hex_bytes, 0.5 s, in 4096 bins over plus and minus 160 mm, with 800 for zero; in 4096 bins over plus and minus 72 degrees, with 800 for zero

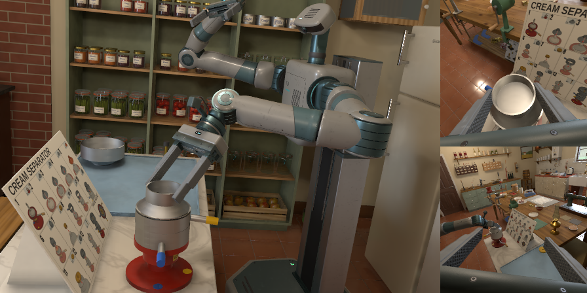R -37 4 1613, -35 33 -88, -86 27 44, 128. L -90 383 919, -49 68 -54, -74 0 68, 83. Base. Camera 601, 3 28 96, 100 -9 0

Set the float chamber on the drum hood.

8008008008008008000007F680780D7FE7F77F46E9800800800
